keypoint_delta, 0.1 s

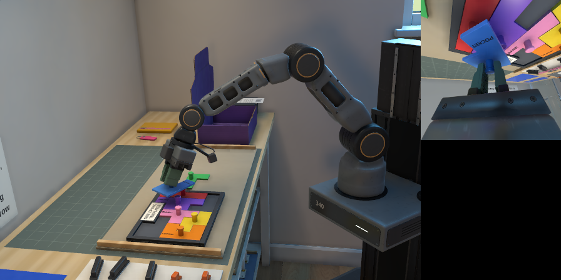R -146 544 1160, -39 89 -21, 48 0 -88, 16. Base. Camera 1451, -2 35 94, 100 6 0

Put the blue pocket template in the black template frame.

R484500466514500470504500501 B500500500
